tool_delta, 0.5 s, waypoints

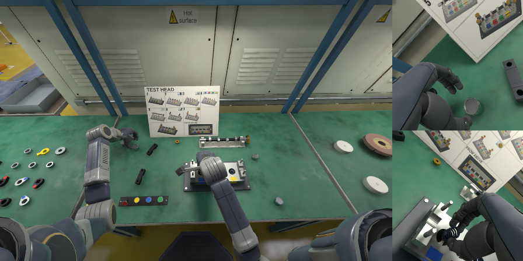R 25 614 306, 0 100 0, -11 0 99, 15, tips 14 31 124, 24 62 125, 6 60 126, -10 43 56, -22 42 51. L -351 651 476, 0 100 0, -15 0 -99, 46, tips 15 -16 124, 24 -77 125, 6 -77 125, -10 -40 66, -22 -39 59. Base. Camera 709, 0 75 66, 100 0 0

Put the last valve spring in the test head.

R499500512501500498486t500507498i499496499m500496498r500499501l501499501 L499500500500500499500t500500500i500500500m500500500r500500500l500501499 B500500500
